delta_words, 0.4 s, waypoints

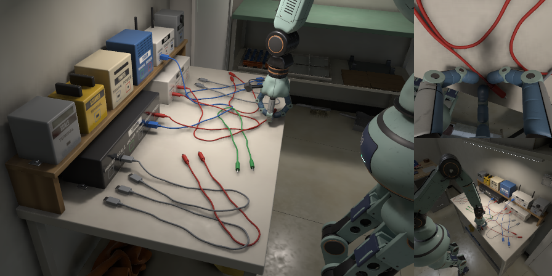R 231 566 1020, 0 100 0, 30 0 95, 16, tips 0 -16 132, 14 8 132, -14 8 132. Base. Camera 565, 2 54 84, 100 -4 0

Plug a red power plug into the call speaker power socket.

R right 1 down 2 tipaway 0 close 14t500508500i494496500m507496501 B500500500
